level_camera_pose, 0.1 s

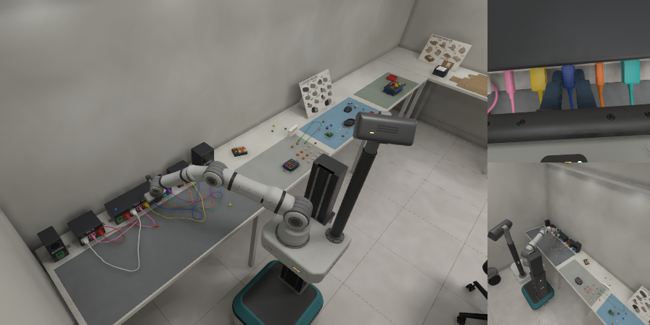R -441 1371 1189, -30 91 29, 70 0 71, 15. Base. Camera 1419, 4 66 75, 100 -6 0
R390843547470591529570500571015 B500500500

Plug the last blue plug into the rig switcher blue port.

R390843547470591530570500571030
